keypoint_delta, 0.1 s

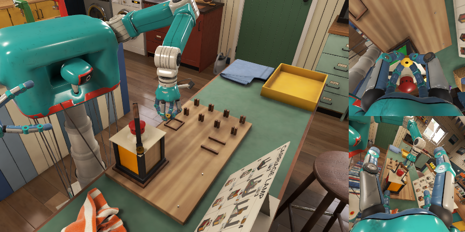R -340 355 499, 71 7 70, 66 26 -70, 126, tips 0 -73 123, 72 0 123, 0 72 123, -72 0 123. L -16 530 708, 0 100 -6, 93 -2 -37, 18, tips 0 16 122, 16 0 123, 0 -16 123, -16 0 123. Camera 1628, 1 60 80, 100 -2 0

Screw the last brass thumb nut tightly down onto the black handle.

R500500500500500500500500500 L463463511487501508514500497t500489495i481500489m500519491r519500490
